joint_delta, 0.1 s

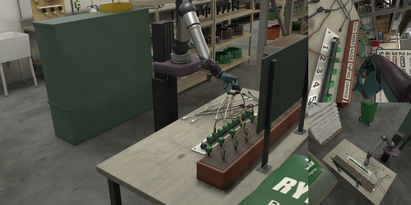R joints 42 41 12 105 -80 -30 -13, 596 -207 176, 54 -38 -75, 60 80 2, 0, tips 17 36 106, 18 57 108, 7 45 63, -10 43 56, -22 42 50. Torso joints 739. Base. Camera 1400 -1743 845, -63 68 -38, 75 66 -6

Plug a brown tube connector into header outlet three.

R522548498459452409416499t503518490i504483488m500500500r500500500l500500500
